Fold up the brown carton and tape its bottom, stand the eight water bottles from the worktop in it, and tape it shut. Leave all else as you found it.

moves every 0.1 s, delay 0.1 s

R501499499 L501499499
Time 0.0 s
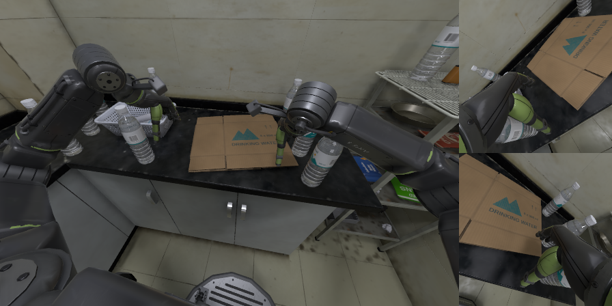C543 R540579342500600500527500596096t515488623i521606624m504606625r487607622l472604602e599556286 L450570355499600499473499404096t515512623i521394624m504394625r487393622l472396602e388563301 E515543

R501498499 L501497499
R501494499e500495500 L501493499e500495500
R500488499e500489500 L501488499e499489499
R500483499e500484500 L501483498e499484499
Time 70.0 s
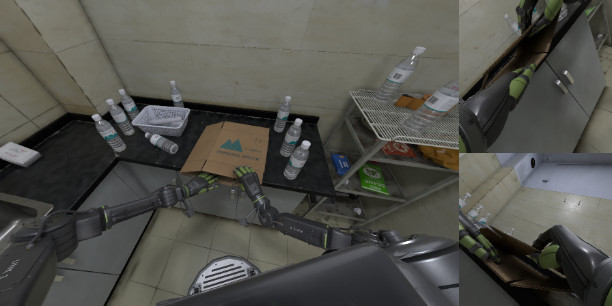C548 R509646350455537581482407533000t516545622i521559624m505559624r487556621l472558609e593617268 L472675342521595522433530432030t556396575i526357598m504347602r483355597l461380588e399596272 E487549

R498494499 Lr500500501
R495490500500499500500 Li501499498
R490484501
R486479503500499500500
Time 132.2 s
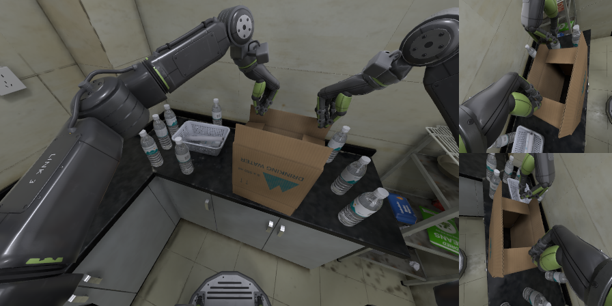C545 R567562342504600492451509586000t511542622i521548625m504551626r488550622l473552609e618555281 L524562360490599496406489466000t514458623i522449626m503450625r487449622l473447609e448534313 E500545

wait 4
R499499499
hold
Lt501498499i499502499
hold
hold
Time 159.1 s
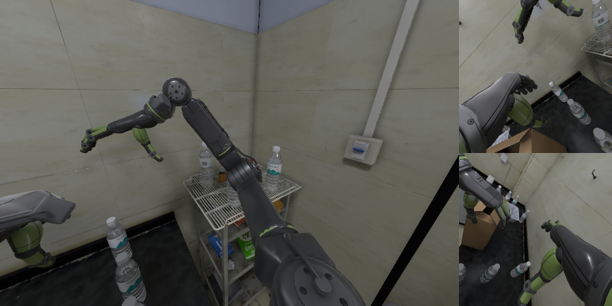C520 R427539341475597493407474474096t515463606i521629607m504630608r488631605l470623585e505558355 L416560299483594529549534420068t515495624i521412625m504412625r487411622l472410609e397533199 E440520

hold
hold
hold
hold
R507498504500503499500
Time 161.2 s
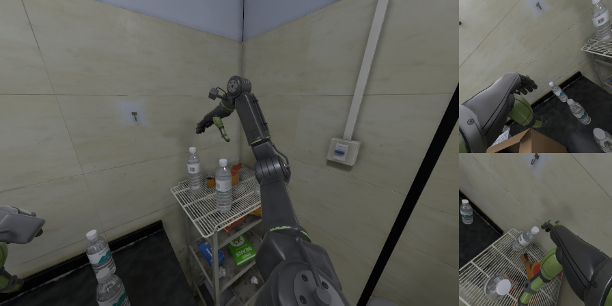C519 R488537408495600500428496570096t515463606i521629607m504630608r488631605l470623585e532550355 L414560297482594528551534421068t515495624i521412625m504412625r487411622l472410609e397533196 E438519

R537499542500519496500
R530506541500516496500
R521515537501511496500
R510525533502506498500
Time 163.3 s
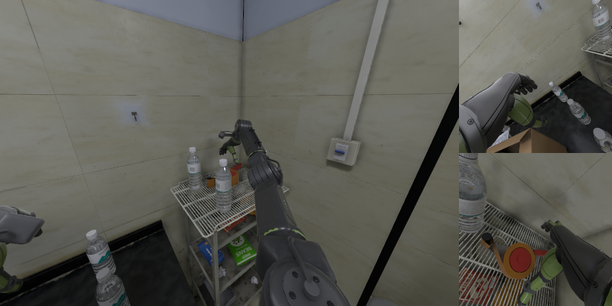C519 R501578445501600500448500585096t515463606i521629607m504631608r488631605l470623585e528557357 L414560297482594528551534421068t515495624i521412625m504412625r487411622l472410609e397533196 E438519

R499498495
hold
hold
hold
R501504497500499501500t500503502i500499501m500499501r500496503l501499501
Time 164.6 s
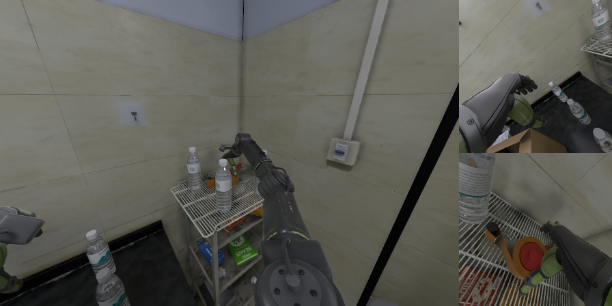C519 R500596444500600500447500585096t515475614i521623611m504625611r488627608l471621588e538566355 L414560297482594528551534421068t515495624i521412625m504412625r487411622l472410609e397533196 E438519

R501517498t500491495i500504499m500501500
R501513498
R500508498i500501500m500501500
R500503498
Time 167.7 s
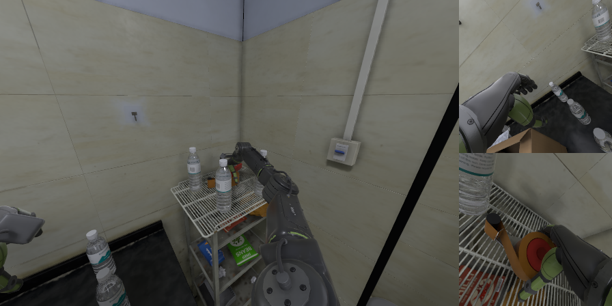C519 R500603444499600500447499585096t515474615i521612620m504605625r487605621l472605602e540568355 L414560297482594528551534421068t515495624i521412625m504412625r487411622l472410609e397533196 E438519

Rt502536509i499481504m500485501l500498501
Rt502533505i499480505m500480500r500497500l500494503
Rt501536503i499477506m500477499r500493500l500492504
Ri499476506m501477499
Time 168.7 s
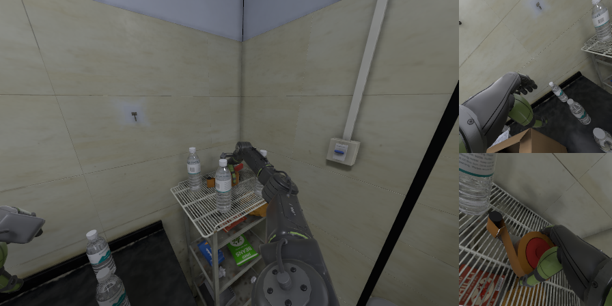C519 R501602444499600500447500585096t518489622i521608622m503604625r487601621l472602603e540568355 L414560297482594528551534421068t515495624i521412625m504412625r487411622l472410609e397533196 E438519

hold
R500498498t493533502i499471506
hold
Rt493532502i499470506
hold
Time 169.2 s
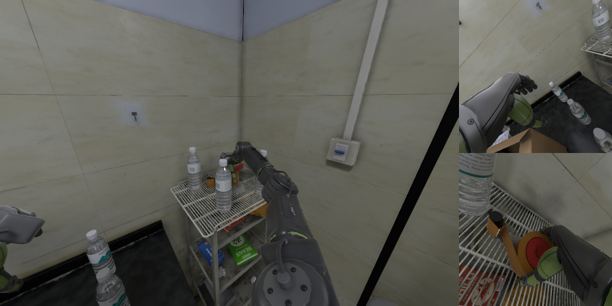C519 R501602444499600500447500585096t517489622i521609622m504605625r487601621l472603603e540568355 L414560297482594528551534421068t515495624i521412625m504412625r487411622l472410609e397533196 E438519

hold
Rt498516503i499485505m501487501r501496501
Rt500501500i500500501m500499500r500499500
Rt500500499i500501499m500502499r500502500l500502499
Rt499498498i500500499m500503498r500504500l500503498
Rt499493496i500507493m500513492r500516494l501508495
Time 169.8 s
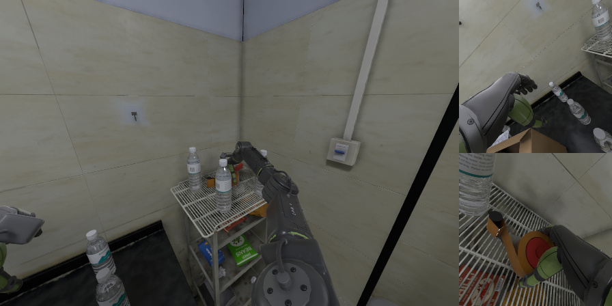C519 R501602444499600500447500585096t517486621i522613620m503607625r487603621l472604602e540568355 L414560297482594528551534421068t515495624i521412625m504412625r487411622l472410609e397533196 E438519

Rt500482490i499516486m500516489r500523487l498515487
Rt498485492i499511492m500513491r501517488l498515487
Rt499490493i500504497m501508494r501508493
Ri500499502l499506494
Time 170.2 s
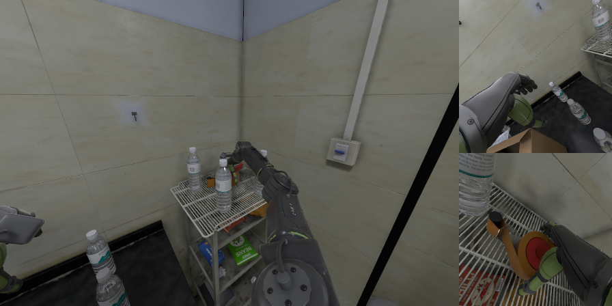C519 R501602444499600500447500585096t516471613i521627610m503624614r487625609l472617593e540568355 L414560297482594528551534421068t515495624i521412625m504412625r487411622l472410609e397533196 E438519

Ri500499501l499504496
Rl499503497
hold
hold
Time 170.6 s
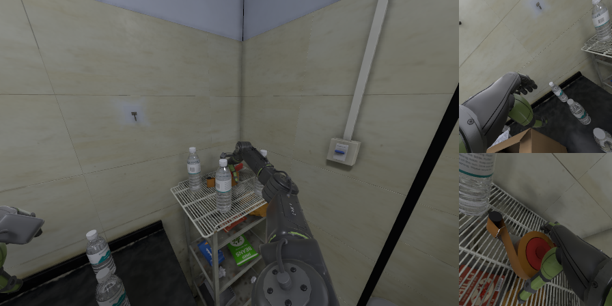C519 R501602444499600500447500585096t516468611i521625611m504626612r488626608l471621588e540568355 L414560297482594528551534421068t515495624i521412625m504412625r487411622l472410609e397533196 E438519

hold
R501499498
R501501498
R501501499
R503498500500501499500
R504495500
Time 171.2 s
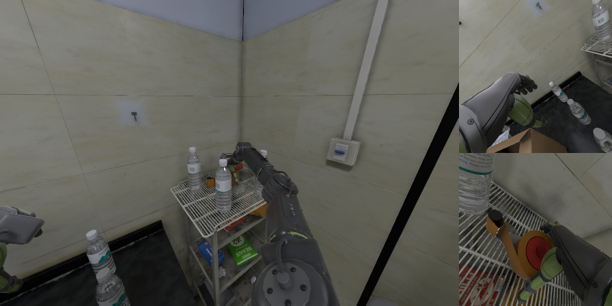C519 R501603445500600500447500585096t516468611i521625611m504626612r488626608l471621588e539568355 L414560297482594528551534421068t515495624i521412625m504412625r487411622l472410609e397533196 E438519

R504495499
R503496499
hold
hold
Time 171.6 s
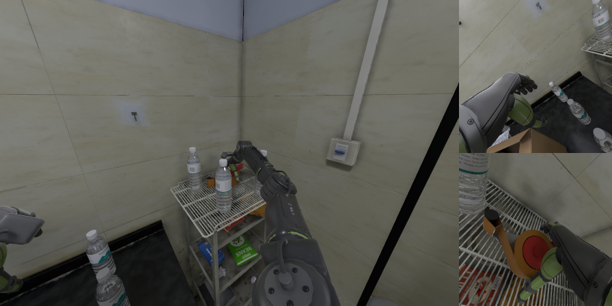C519 R502602445500600500447500585096t516468611i521625611m504626612r488626608l471621588e538567355 L414560297482594528551534421068t515495624i521412625m504412625r487411622l472410609e397533196 E438519

hold
Rt500505503i500495504m500495504r500496504l501495505
hold
Ri500495504m500495504r500495504l501496504
Ri500495504m500495504r500494504l500496504
Ri500495504m500495504r500494504l500496504
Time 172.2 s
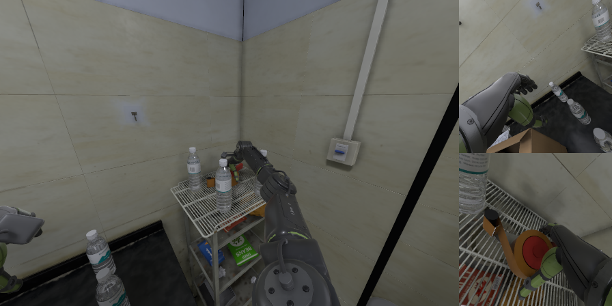C519 R502602445500600500447500585096t516473614i521620615m504621616r488621613l472616593e538567355 L414560297482594528551534421068t515495624i521412625m504412625r487411622l472410609e397533196 E438519

Rt500499500i500494503m500495503r500495503l500495504
Rt499495497i500494504m500495503r500495503l500495504
Ri500495503m500495503r500496503l500496503
Ri500495503m500495503r500496503l500496503
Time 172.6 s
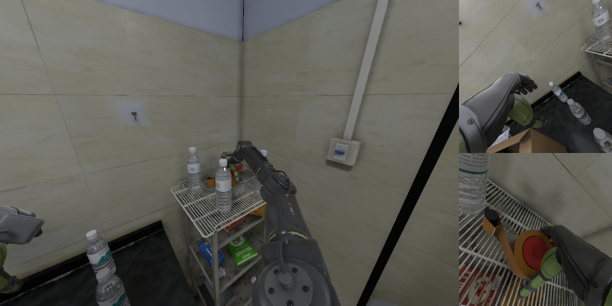C519 R502602445500600500447500585096t515470612i521613620m504614621r488614617l472610598e538567355 L414560297482594528551534421068t515495624i521412625m504412625r487411622l472410609e397533196 E438519

Rt500499499i500499500m500495503r500495503l500493505
Rm500495503r500494503
Rm500495502r500495502
Rm500495501r500495501l500498501
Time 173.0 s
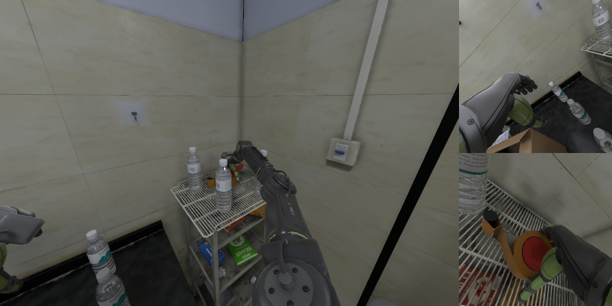C519 R502602445500600500447500585096t515468611i521612621m504608625r488608621l472603603e539567355 L414560297482594528551534421068t515495624i521412625m504412625r487411622l472410609e397533196 E438519

Rt500499500m500495500r500496500
Rm500499500r499495500
Rt500507505i500495502m500497501r499500500l500501500
Rt501520510i500487504m500493501
Rt502534513i499479505m500487501
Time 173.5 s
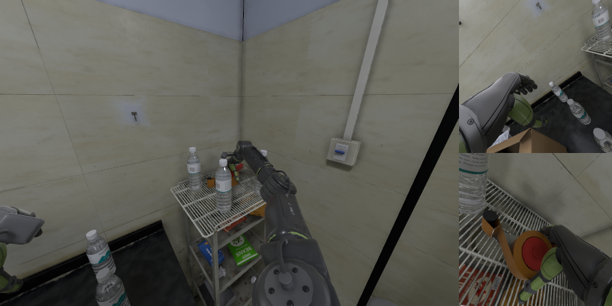C519 R502602445500600500447500585096t515472614i521609622m504604625r487603622l472602603e539567355 L414560297482594528551534421068t515495624i521412625m504412625r487411622l472410609e397533196 E438519

Rt502535511i499480504m500487501
Rt501531508i499480504m500479499r500498500l500499500
Rt501538504i499472506m500477498r500492500l500495502
Rt500538504i500471506m500476498r500491500l500495502
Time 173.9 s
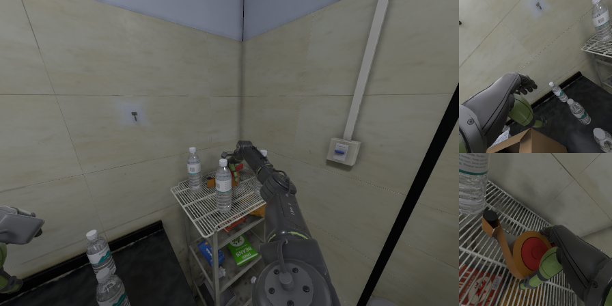C519 R502602445500600500447500585096t516484621i521603624m504601626r487602622l473599605e538567355 L414560297482594528551534421068t515495624i521412625m504412625r487411622l472410609e397533196 E438519

Rt498538503i500469505
Ri500463506l499503499
hold
R500500498t496536502i500468506r501493501l499503499
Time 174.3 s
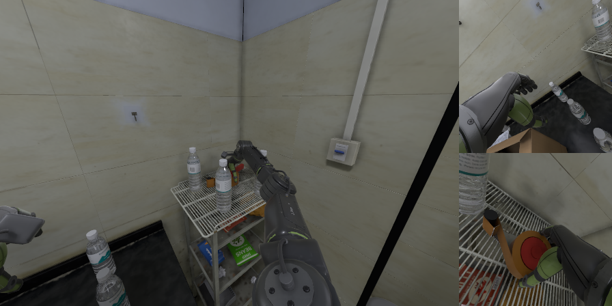C519 R502601445500600499448500585096t517486622i521609623m504602626r487595621l473595607e538567355 L414560297482594528551534421068t515495624i521412625m504412625r487411622l472410609e397533196 E438519

R500497498t495535502r501494501l500499500
R500492498
R499485497t494535502i500463506r501496500
R498480496
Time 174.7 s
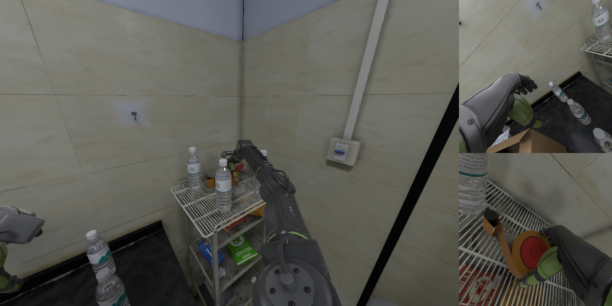C519 R502600445500600499447501585096t517485622i521609623m504603625r487595622l473596606e538566355 L414560297482594528551534421068t515495624i521412625m504412625r487411622l472410609e397533196 E438519

R499478496t493534502i499463506m501474498r501495500
R499480496i499466506r500494501
R499485497
R500491497t494533503i499465506l500499501
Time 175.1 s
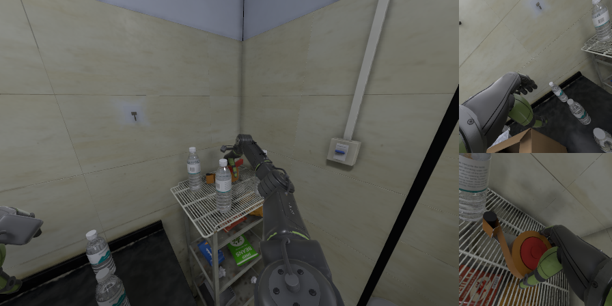C519 R502593444500600499447501585096t516485622i522609623m504603625r487595622l473596606e536564356 L414560296482594529551534421068t515495624i521412625m504412625r487411622l472410609e397533196 E438519

hold
R501497498i499463506r501495500
Ri498462506
hold
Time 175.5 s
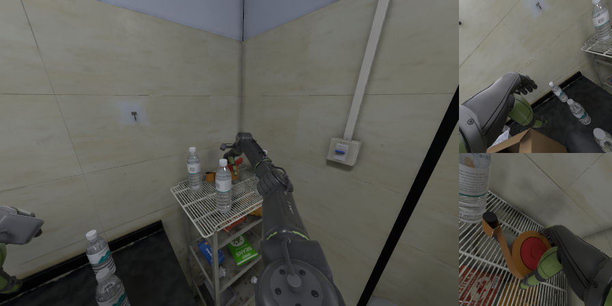C519 R502592444500600499448501585096t514484622i522609623m505602626r487595622l473595607e536564355 L414560296482594528551534421068t515495624i521412625m504412625r487411622l472410609e397533196 E438519

R500493496t496533503r501494501 L503498497500501502500t500495500i500502500m500501500r500505500l500505500
R500486496 L509496495500503505500t501480499i500510500m500505499
R500476495 L517494493499506509500t500494500i500503500m500502500
R499465494t497533503i498463506m500474499r500495500 L526491491499509514500t501479497i500512499m500508499
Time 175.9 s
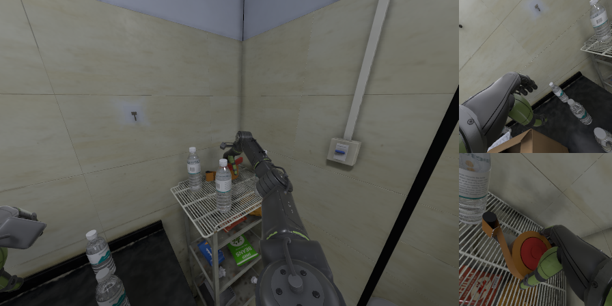C519 R502589444500600499448501585096t514484622i522609623m505602626r488595622l473595607e535562356 L416559296478593529547536419052t515483624i521418625m504415625r487416622l472415609e398531196 E438519

R499457492 L530490491499511518500t500507500i500499500m500502500
R499453490 L529491492498512520500
R500452487 L525493493498512521500
R501453486t498533503i499462505r501494501 L520495495498512521500e510485505
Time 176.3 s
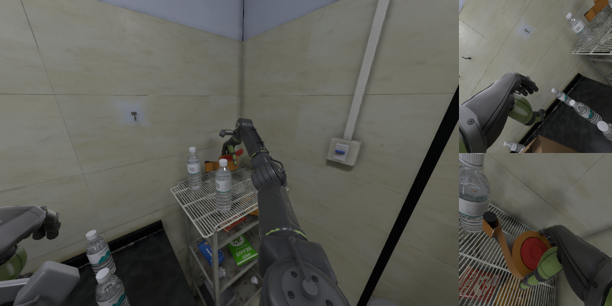C519 R501572442500600499448501585096t515484622i521609623m504602626r487595622l473595607e529554356 L427555293459585532522543413054t515487624i521418625m504418625r487416622l472415609e401525198 E438519

R500452484502500500500 L516498497498513521500e509487504
R498453483502499502500 L513499499498513520500
R495452482503499505500i499466505r501495500l500499501 L510501501498513520500
R492452481504500507500 L507503502498513520500
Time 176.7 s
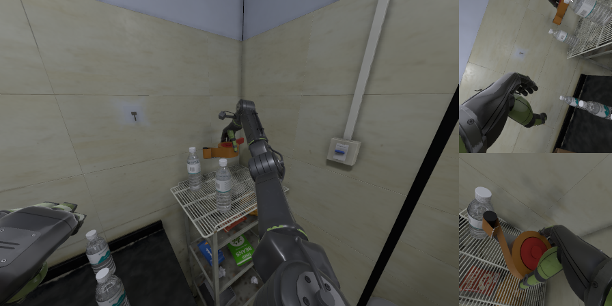C519 R500553436497600501447498585096t516484622i521606623m504602626r487594622l473595607e527545355 L433554293441570539491543410057t515489624i521418625m504417625r487416622l472415609e404520199 E438519

R491452481504500508500 L504504504499513520500
R488453480504499508500i499464505 L500505505499513520500
R485455478504498509500 L496507507498513521500
R483457476503498510500 L493508508498513521500e498503499
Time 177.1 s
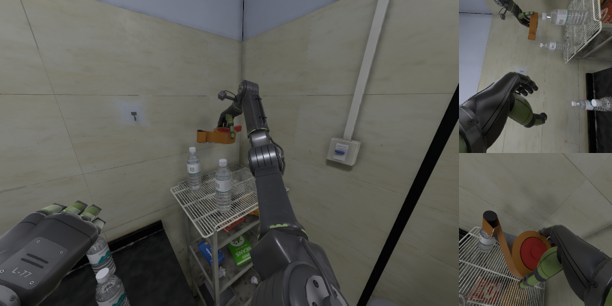C519 R495533429486599507448487584096t516484622i521607623m504602626r487594622l473595607e525540354 L433556297430551550462533414057t515489624i521418625m504417625r487416622l472415609e403521198 E438519

R480459475502497510500 L489510510499512520500e497505499
R479461474501497510500 L485512513499512520500
R477463472501497510500e494490496 L482513514498512519500
R476465470500496510500e495491496 L482512513498510516500
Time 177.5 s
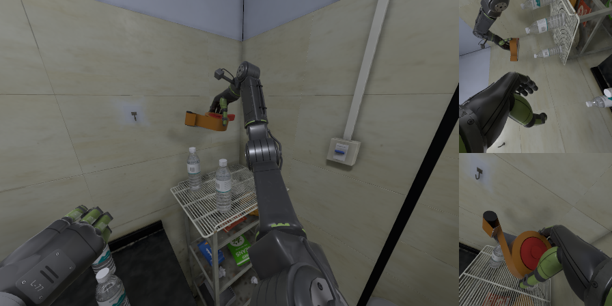C519 R486517419471595508447477582096t516484622i521607623m504602626r487594622l473595607e522535352 L428560303428531562439515422057t515489624i521417625m504417625r487416622l472415609e401525197 E438519

R477468469499496509500 L487508508499507511500
R477470468499495509500 L493504503500504506500
R476472466498494509500 L498501500
R475475464497494509500
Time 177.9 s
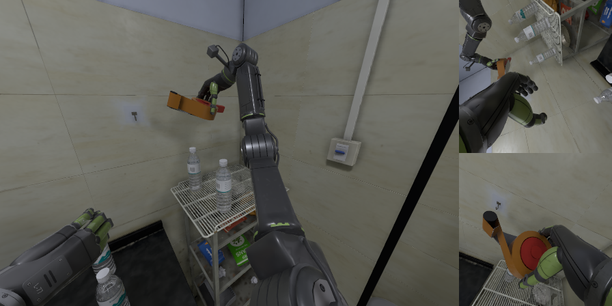C519 R475504407458590505445470578096t516484622i521607623m504602626r487594622l473595607e518532351 L423563307430521568431504428057t515489624i521417625m504417625r487416622l472415609e400528196 E438519

R475478463496494509500
R474480462495494508500 L500499499500500500500
R475483461494494507500
R475486459493493507500 L501499498
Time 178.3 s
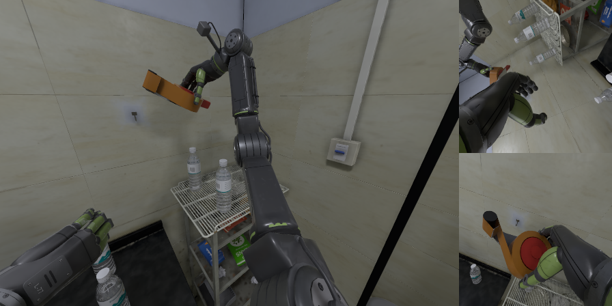C519 R462495391447584495442468575096t516484622i521607623m504602626r487594622l473595607e512531350 L423564307430521568431504428057t515489624i521417625m504417625r487416622l472415609e400528197 E438519

R476489459492493506500t496534503i499465505m501474499
R476491457491493505500e486504498 L501498498
R477495457491493504500e488505499
R477497457490493504500e493507501
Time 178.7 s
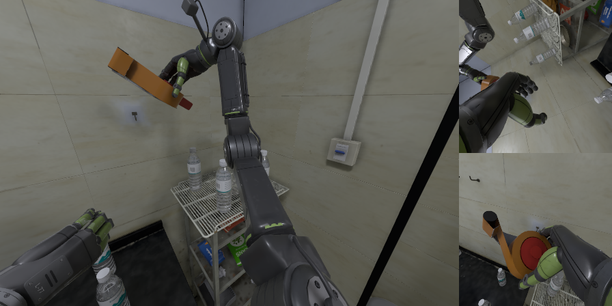C519 R451491373441578479437472573096t516484622i521607623m505602626r487595622l473595607e506533350 L423563307430521568431504428057t515489624i521417625m504417625r487416622l472415609e400527197 E438519

R478500458489493503500e497507502
R478503457488493502500e497508502
R479506457488493501500
R480508457487493501500
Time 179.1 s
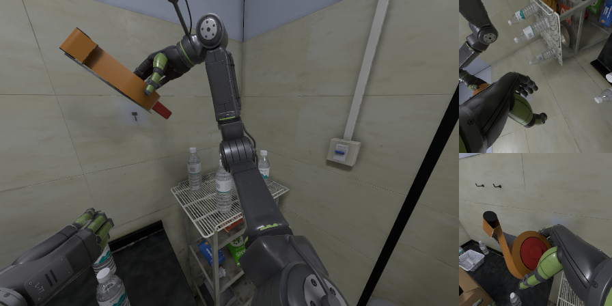C519 R441493355441571461431482570096t516484622i521607623m505602626r487595622l473595607e504537351 L423564308430521568431504428057t515489624i521417625m504417625r487416622l472415609e400528197 E438519

R480512457486493500500
R481515458485494498500
R482518459485494496500
R482521460484494496500
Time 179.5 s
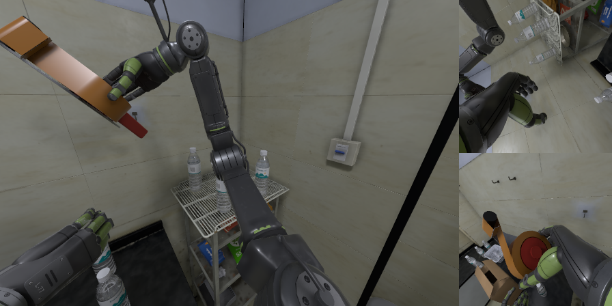C519 R432499336447561441424497565096t516484622i521607623m505602626r487595622l473595607e497544351 L423564308430521568431504428057t515489624i521417625m504417625r487416622l472415609e400527197 E438519

R482524461483495495500
R483526464483496494500e490522500
R483529466484496492500e490524499
R482532469484496491500
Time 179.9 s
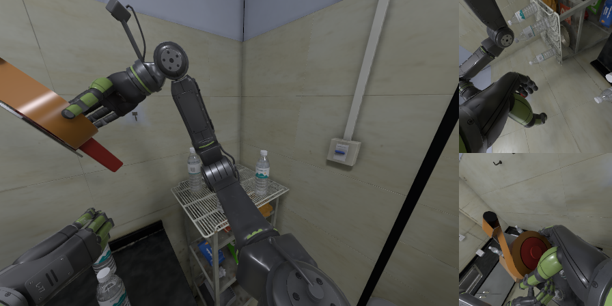C519 R424510320456548424421519558096t515484622i521607623m505602626r487595622l473595607e491554351 L423563308430521568431504428057t515489624i521417625m504417625r487416622l472415609e400527197 E438519

R481533472485497491500
R481534476486498492500
R485529481488499493500
R490520486492499495500
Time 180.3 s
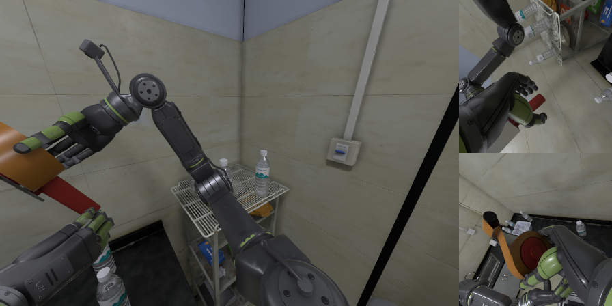C519 R416524309465535413422541548096t515485622i521607623m505602626r487595622l473595607e487565349 L423563308430521568431504428057t515489624i521417625m504417625r487416622l472415609e401527197 E438519

R495510491496499497500
R498503496
R500499498
R501498499500500500500
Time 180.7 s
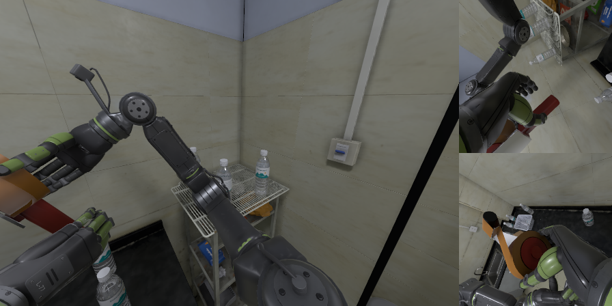C519 R414529306467531411424547544096t515485622i521607623m505602626r487595622l473595607e486567349 L423563308430521568431504428057t515489624i521417625m504417625r487416622l472415609e401527197 E438519

hold
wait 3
Rt498534503i498465505l500498501 L500499498
hold
hold
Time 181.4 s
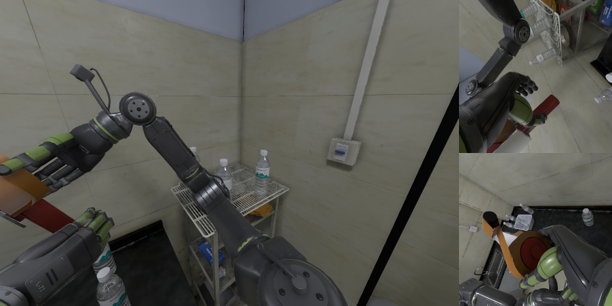C519 R414529306468531411424547544096t515485622i521607623m504602626r487595622l473595607e486567349 L423563308430521568431504428057t515489624i521417625m504417625r487416622l472415609e400527197 E438519

hold
E507501
E530501
E564502
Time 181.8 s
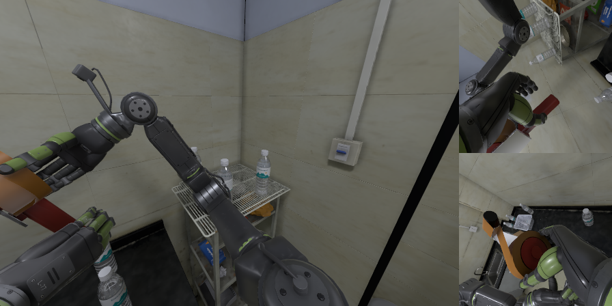C519 R416529309464531412425547547096t515485622i521607623m504602626r487595622l473594607e490567349 L426563310433521571428504430057t515489624i521417625m504417625r487416622l472415609e399527201 E440520

E597502
E621502
E630502
E623502
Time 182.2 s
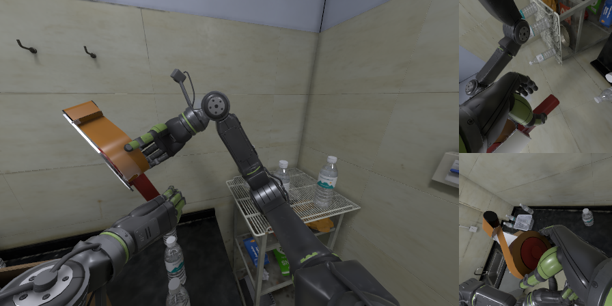C520 R461528338429531437454547575096t515485622i521607623m504602626r487595622l473594607e545567341 L470563335471521593405504470057t515489624i521417625m504417625r487416622l472415609e398527248 E467520

E600502
E565502
R500498498
hold
